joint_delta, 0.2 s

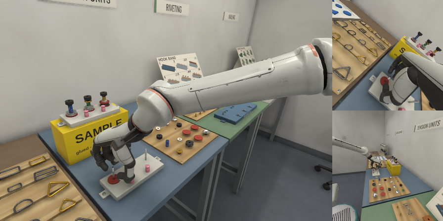R joints -3 7 106 -16 34 8, 674 45 27, 1 5 -100, 99 -12 1, 24, tips 24 35 155, 24 99 157, 9 62 105, -14 57 93, -31 56 83. Torso joints 334. Camera 369 363 441, 37 -83 -42, -90 -43 5

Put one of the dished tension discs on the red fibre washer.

R512485470507553452499t500500500i500500500m500500500r500500500l501500501
